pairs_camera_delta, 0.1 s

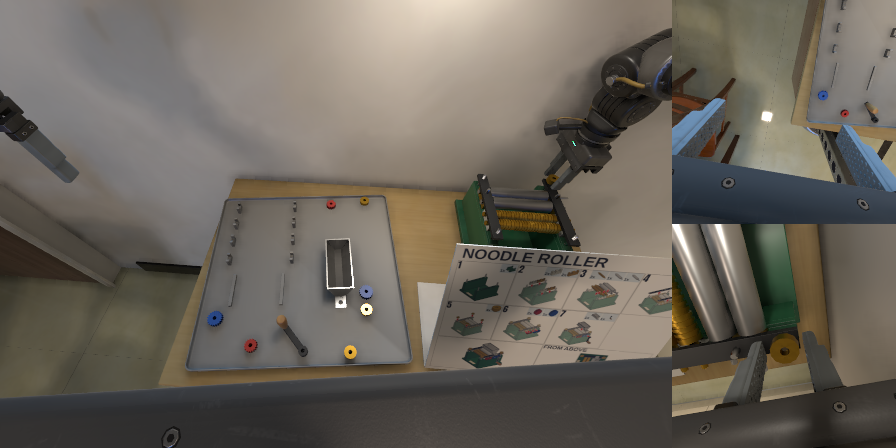R 542 -113 704, 0 56 83, 7 -82 56, 37. L -420 -76 382, 0 56 83, 99 10 -7, 110. Base. Head -3 56. Camera 671, 0 -56 -83

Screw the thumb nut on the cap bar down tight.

R: position x=+0 y=-1 z=+0 rotation rx=+0.0 ry=-13.1 rz=-19.4 | L: position x=+0 y=+0 z=+0 | base forward=+0 left=+0 turn_left=+0.0
